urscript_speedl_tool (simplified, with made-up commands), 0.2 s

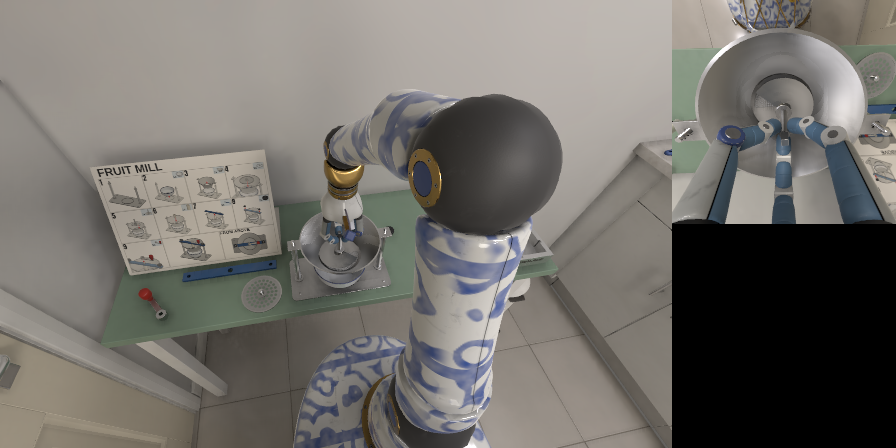R 9 559 433, -3 100 1, -93 -3 36, 9, tips 0 -12 146, 12 6 147, -11 6 147. Base. Head -11 50. Camera 1548, 0 77 64, 100 0 0

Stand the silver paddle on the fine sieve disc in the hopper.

speedl(in_tool([0.000, 0.000, 0.003, 0.00, 0.00, 0.00]), a=5)
rq_move(234)
set_thumb([0.000, -0.010, 0.002])
set_index([0.008, 0.008, 0.002])
set_middle([-0.008, 0.005, 0.002])
set_base([0.000, 0.000, 0.00])
set_head([0.00, 0.00])
